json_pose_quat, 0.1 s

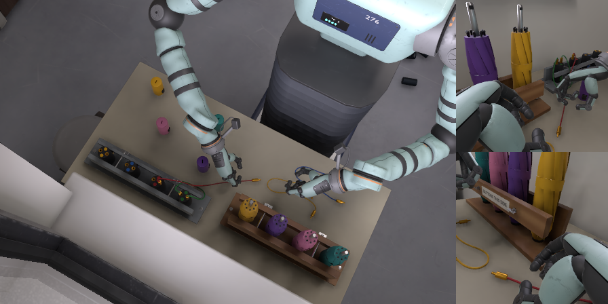R 446 -84 38, -26 53 -81, 90 44 0, 8, tips 15 25 91, 15 54 91, 5 37 62. L 410 44 110, -18 -68 -71, -97 26 0, 8, tips 15 -25 90, 15 -54 91, 5 -36 62. Base. Camera 754 12 1312, -26 -12 -96, -48 88 2
{"right": {"position": [0.446, -0.084, 0.038], "rotation": [0.265, -0.504, -0.805, -0.163], "gripper": 0.008, "thumb": [0.015, 0.025, 0.091], "index": [0.015, 0.054, 0.091], "middle": [0.005, 0.037, 0.062]}, "left": {"position": [0.410, 0.044, 0.110], "rotation": [0.304, 0.563, -0.732, 0.232], "gripper": 0.008, "thumb": [0.015, -0.025, 0.090], "index": [0.015, -0.054, 0.091], "middle": [0.005, -0.036, 0.062]}, "base": [0.000, 0.000, 0.000]}

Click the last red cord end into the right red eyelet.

{"right": {"position": [0.445, -0.078, 0.035], "rotation": [0.266, -0.502, -0.806, -0.164], "thumb": [0.015, 0.025, 0.090]}, "left": {"gripper": 0.009, "index": [0.014, -0.054, 0.091], "middle": [0.005, -0.037, 0.062]}}
